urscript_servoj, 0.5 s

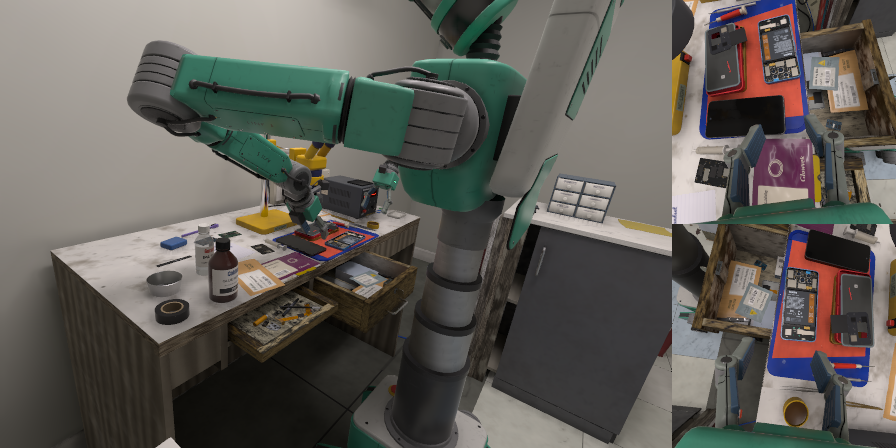R joints 129 51 19 127 -58 -23 123, 373 -263 110, 2 50 -87, 100 -3 0, 69. L joints 95 31 58 120 69 26 14, 392 30 85, 7 -59 -81, -99 -11 0, 50. Torso joints 319. Base. Camera -169 743 419, 54 -78 -32, -80 -59 10
servoj([2.2433, 0.8978, 0.3396, 2.2086, -1.0037, -0.3932, 2.1492]) # right
rq_move(104) # right
servoj([1.6659, 0.5411, 1.0038, 2.0949, 1.2011, 0.4579, 0.2466]) # left
rq_move(144) # left
set_torso([0.319])
set_base([0.000, 0.000, 0.0000])

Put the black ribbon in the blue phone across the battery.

servoj([2.3594, 1.0480, 0.2882, 2.2296, -1.0000, -0.5074, 2.1014]) # right
servoj([1.7799, 0.6131, 0.9887, 1.8921, 1.7881, 0.6099, -0.3642]) # left
rq_move(165) # left
set_base([0.000, 0.000, -0.0001])
